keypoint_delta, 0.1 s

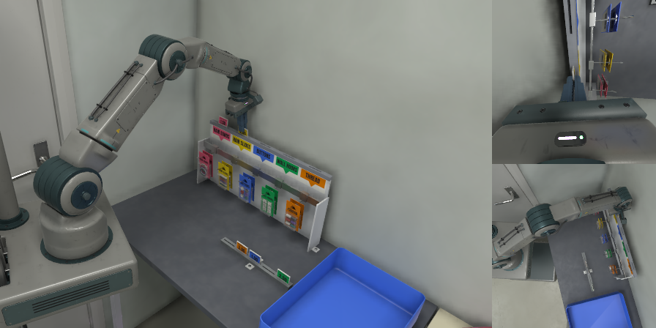R 37 608 1324, 14 98 15, -65 20 -73, 3. Base. Camera 906, 4 50 87, 100 -8 0

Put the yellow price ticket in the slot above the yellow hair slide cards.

R500500500497501497503500503 B500500500
